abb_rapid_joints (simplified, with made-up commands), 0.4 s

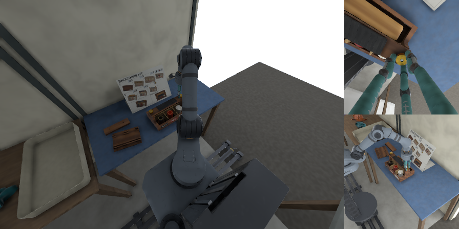R joints 40 -5 40 85 -17 65 53, 529 -342 158, 0 0 -100, 96 -26 0, 29. Torso joints 781. Base. Camera 1 125 807, 50 -36 -79, -58 -81 0
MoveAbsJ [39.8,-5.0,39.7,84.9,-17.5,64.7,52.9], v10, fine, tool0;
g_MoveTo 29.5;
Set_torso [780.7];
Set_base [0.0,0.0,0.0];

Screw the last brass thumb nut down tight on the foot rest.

MoveAbsJ [33.2,4.4,39.4,85.5,-16.9,64.3,98.2], v100, fine, tool0;
g_MoveTo 22.6;
Set_base [0.0,-0.1,0.0];
